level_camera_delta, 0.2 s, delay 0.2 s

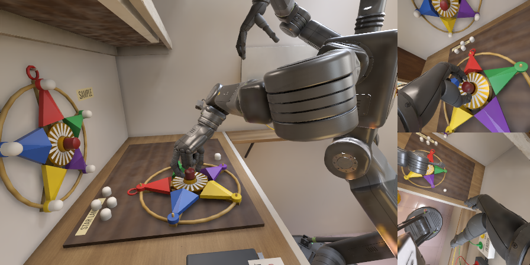R 215 -61 741, 40 91 -7, -89 40 23, 96, tips 15 -12 123, 21 106 124, 4 106 125, -13 107 122, -28 104 102. L -38 279 503, 0 100 -1, 89 0 47, 38, tips 15 -20 124, 23 -73 126, 6 -73 125, -10 -40 66, -21 -39 59. Base. Camera 1211, -1 31 95, 100 4 0

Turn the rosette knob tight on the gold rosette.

R500500500 L500500500500500500486t500493500i500510499m500506500r500499499l500500499 B500500500
